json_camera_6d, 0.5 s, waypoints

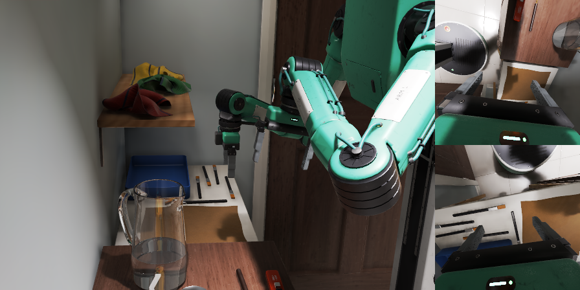R 35 69 1492, -2 96 30, 10 30 -95, 110. L 150 36 1126, -20 94 27, -97 -16 -16, 110. Base. Camera 618, 2 -96 -30
{"right": {"position": [0.035, 0.069, 1.492], "rotation": [0.995, -0.009, 0.103, 0.101, 0.296, -0.950], "gripper": 0.110}, "left": {"position": [0.150, 0.036, 1.126], "rotation": [0.105, 0.295, -0.950, -0.975, -0.160, -0.157], "gripper": 0.110}, "base": [0.000, 0.000, 0.000]}

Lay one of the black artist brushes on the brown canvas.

{"right": {"position": [0.035, 0.089, 1.498], "rotation": [0.995, -0.008, 0.103, 0.101, 0.296, -0.950], "gripper": 0.110}, "left": {"position": [0.149, 0.056, 1.132], "rotation": [0.105, 0.295, -0.950, -0.974, -0.161, -0.158], "gripper": 0.110}, "base": [0.000, 0.000, 0.000]}
